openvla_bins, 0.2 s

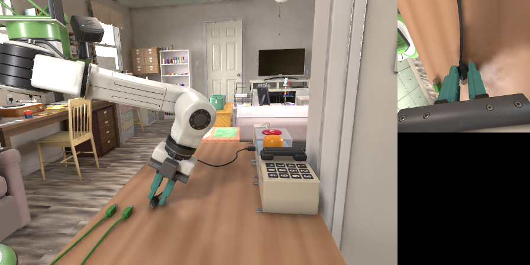R -96 150 638, -40 86 32, 90 44 -4, 19. Base. Camera 1171, -3 -97 -24

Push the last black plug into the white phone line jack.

124 128 129 122 127 124 49 128 128 128
